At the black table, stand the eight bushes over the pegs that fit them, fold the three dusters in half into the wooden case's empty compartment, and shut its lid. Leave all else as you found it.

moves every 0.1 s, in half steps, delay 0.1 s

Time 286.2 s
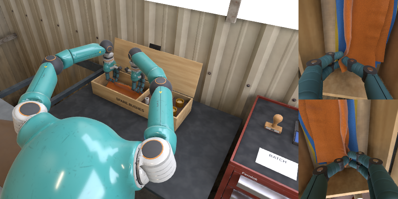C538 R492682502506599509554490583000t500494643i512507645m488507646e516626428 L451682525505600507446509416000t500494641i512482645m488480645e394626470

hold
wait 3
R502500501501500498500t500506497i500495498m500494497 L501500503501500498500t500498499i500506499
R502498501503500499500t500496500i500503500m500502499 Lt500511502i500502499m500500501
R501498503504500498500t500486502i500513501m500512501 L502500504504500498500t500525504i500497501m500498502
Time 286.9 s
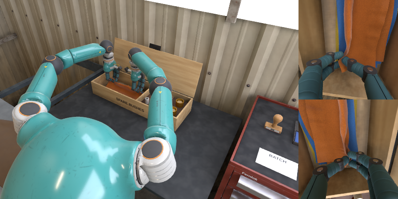C538 R492682503506599509554489583000t500494643i512507645m488507646e517626428 L451682525505600508446509416000t500494642i512482646m488480645e394626470

R502500504505500496500t500482502i500516501m500515501 L504498505507500497500t500525504i500495501m500496502
R502498504507500497500i500514501m500514501 L504498505508500495500t500522502m500497501
R504498505508500495500 L506498506509500494500
R504498505508500495500 L505498508509500494500t500506500
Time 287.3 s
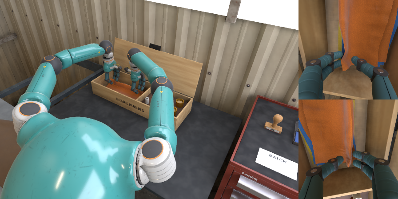C538 R492681503508599513554484583027t500477645i512521646m488521646e519626428 L451682527508599512446515417026t500520645i512478646m488478647e391626469

R502498504508500495500 L505498508509500494500
R504498505508500495500 L505498508509500494500
R504498505509500494500 L507498507509502494500
R502498504508500495500 L505498508510500495500
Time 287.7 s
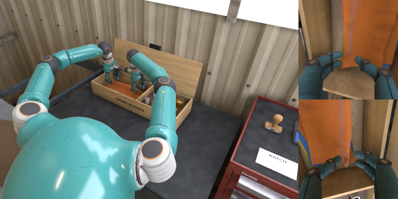C538 R493681505512597519553477581031t500476645i512523646m488523646e521625427 L453681528513597519447523418030t500524645i512478646m488477647e388626469

R502498504508500495500e504488501 L505498508509500494500
R504498505506500494500 L505498508509500494500
R504498505505500496500 L503498507508500495500
R502502501504500498500 L502500504505500496500
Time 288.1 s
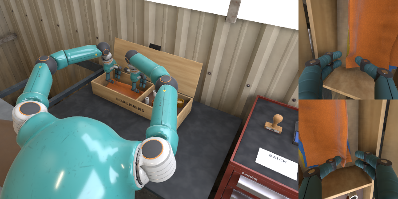C538 R494680506516596524552471580031t500476645i512523646m488523646e522623427 L454681530517595525448530420030t500524645i512478646m488477647e386626469

R502500501
hold
hold
L499500502
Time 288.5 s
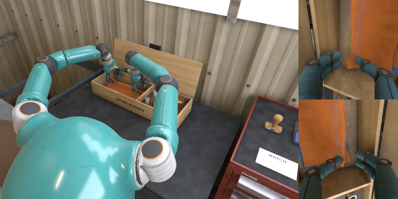C538 R494680506517595526552469580031t500476645i512523646m488523646e523623427 L454681530518595527448532421030t500524645i512478646m488477647e385626468

hold
hold
hold
R498500499501500498500t500505500i500495500m500496500
R498502499
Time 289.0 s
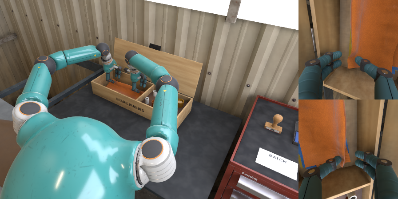C538 R494680506517595526552469580031t500476645i512523646m488523646e522623427 L454681531518595527448532421030t500524645i512478646m488477647e385626468

R498504496t500505500m500496500
R498506496503500499500t500505500i500495500m500496500
R498506496t500504500i500495500m500496500
R498506496i500496500m500496500
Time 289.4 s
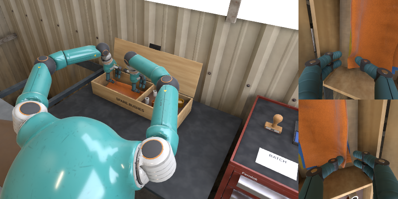C538 R494681505518595527552468579019t500482645i512517646m488519646e524623427 L454681531518595527448532421030t500524645i512478646m488477647e385626468

R498504499503500499500t500502499i500498499m500498499
R502502501505500496500t500507498i500496499m500495499
R503500502505500496500t500502500i500499500m500499500
R504498505505500496500t500505498i500496499m500496499
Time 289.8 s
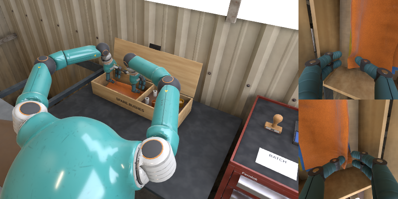C538 R494682505519594530551465579010t500487644i512513646m488514646e525623427 L454681531518595527448532421030t500524645i512478646m488477647e385626468

R504500505505500496500t500497501i500502501m500501501
R502500504505500496500
R504500505505500496500i500502501
R503500507507500497500
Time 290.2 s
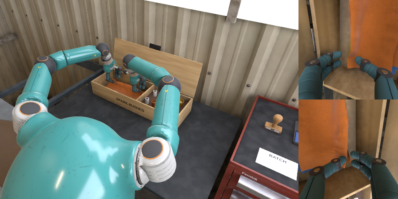C538 R494682506522592533550461577011t500486645i512514646m488514646e525623426 L454681531518595527448532421030t500524645i512478646m488477647e385626468

R503502507
R502502504504500498500
R502500504505500496500
R504500505505500496500
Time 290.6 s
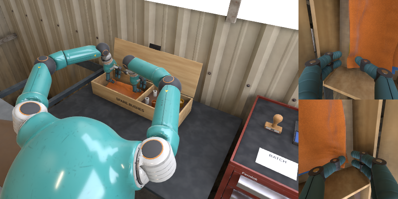C538 R495682508523590536549457576013t500485645i512514647m488515647e525623426 L454681531518595527448532421030t500524645i512478646m488477647e385626468

R504500505505500496500
R502500504507500497500
R502500504
R502500504504500498500
